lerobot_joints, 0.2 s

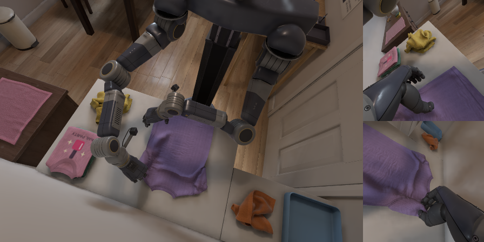R joints 24 69 -71 51 86 -76 -59, 600 -132 846, -3 -15 -99, 20 97 -16, 4, tips 17 40 122, 21 58 124, 4 59 124, -12 56 122, -28 58 109. L joints -4 54 -67 87 53 -80 -3, 366 -147 861, -3 16 -99, -16 97 17, 67, tips 15 -6 124, 21 -88 126, 4 -88 125, -12 -89 122, -28 -90 109. Torso joints 547. Base. Camera 657 34 1615, -41 -9 -91, -37 92 7
{"right_j1.pos": 24.5, "right_j2.pos": 69.4, "right_j3.pos": -70.6, "right_j4.pos": 50.6, "right_j5.pos": 85.7, "right_j6.pos": -75.6, "right_j7.pos": -59.1, "right_grip.pos": 4, "right_thumb_x.pos": 16.6, "right_thumb_y.pos": 39.7, "right_thumb_z.pos": 122.3, "right_index_x.pos": 21.3, "right_index_y.pos": 58.1, "right_index_z.pos": 124.3, "right_middle_x.pos": 4.1, "right_middle_y.pos": 58.5, "right_middle_z.pos": 124.4, "right_ring_x.pos": -12.1, "right_ring_y.pos": 55.6, "right_ring_z.pos": 121.7, "right_little_x.pos": -27.5, "right_little_y.pos": 57.5, "right_little_z.pos": 108.8, "left_j1.pos": -3.7, "left_j2.pos": 54.2, "left_j3.pos": -66.8, "left_j4.pos": 87.4, "left_j5.pos": 52.7, "left_j6.pos": -79.6, "left_j7.pos": -3.4, "left_grip.pos": 70, "left_thumb_x.pos": 15.2, "left_thumb_y.pos": -6.2, "left_thumb_z.pos": 124.4, "left_index_x.pos": 20.9, "left_index_y.pos": -88.1, "left_index_z.pos": 125.5, "left_middle_x.pos": 4.2, "left_middle_y.pos": -87.8, "left_middle_z.pos": 125.2, "left_ring_x.pos": -12.3, "left_ring_y.pos": -88.7, "left_ring_z.pos": 121.8, "left_little_x.pos": -27.8, "left_little_y.pos": -89.7, "left_little_z.pos": 108.7, "t1.pos": 547.4, "forward.pos": 0.0, "left.pos": 0.0, "turn_left.pos": 0.0}

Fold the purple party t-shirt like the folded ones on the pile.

{"right_j1.pos": 20.5, "right_j2.pos": 71.7, "right_j3.pos": -71.0, "right_j4.pos": 48.4, "right_j5.pos": 85.7, "right_j6.pos": -78.6, "right_j7.pos": -61.0, "right_grip.pos": 0, "right_thumb_x.pos": 16.6, "right_thumb_y.pos": 44.8, "right_thumb_z.pos": 121.3, "right_index_x.pos": 21.1, "right_index_y.pos": 54.5, "right_index_z.pos": 123.2, "right_middle_x.pos": 4.1, "right_middle_y.pos": 57.6, "right_middle_z.pos": 124.2, "right_ring_x.pos": -12.1, "right_ring_y.pos": 55.4, "right_ring_z.pos": 121.7, "right_little_x.pos": -27.6, "right_little_y.pos": 57.4, "right_little_z.pos": 108.8, "left_j1.pos": -4.9, "left_j2.pos": 54.6, "left_j3.pos": -66.5, "left_j4.pos": 85.7, "left_j5.pos": 52.8, "left_j6.pos": -78.8, "left_j7.pos": -3.7, "left_grip.pos": 69, "left_thumb_x.pos": 14.2, "left_thumb_y.pos": -6.2, "left_thumb_z.pos": 124.4, "left_index_x.pos": 20.9, "left_index_y.pos": -87.1, "left_index_z.pos": 125.5, "left_middle_x.pos": 4.2, "left_middle_y.pos": -88.3, "left_middle_z.pos": 125.2, "left_ring_x.pos": -12.3, "left_ring_y.pos": -87.8, "left_ring_z.pos": 121.8, "left_little_x.pos": -27.9, "left_little_y.pos": -89.8, "left_little_z.pos": 108.7, "t1.pos": 547.3, "forward.pos": 0.0, "left.pos": -0.1, "turn_left.pos": 0.0}
